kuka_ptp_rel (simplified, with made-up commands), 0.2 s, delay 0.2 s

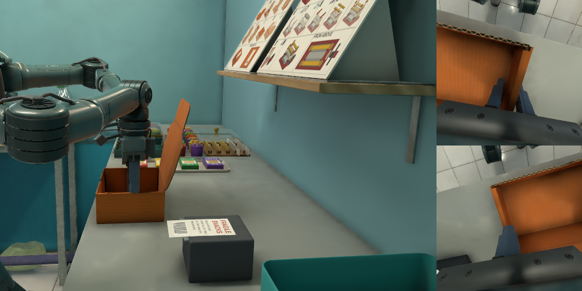R joints 80 33 -78 100 -98 98 -113, 457 -117 83, 0 0 -100, 3 100 0, 0. L joints 96 29 -110 100 -87 72 -111, 447 102 22, 0 0 -100, 1 100 0, 23. Torso joints 322. Base. Camera 461 -1040 361, 19 96 -19, 98 -19 4

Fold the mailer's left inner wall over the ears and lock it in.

L: PTP_REL {A1 2.40, A2 0.36, A3 2.09, A4 0.04, A5 2.55, A6 3.00, A7 -0.48}
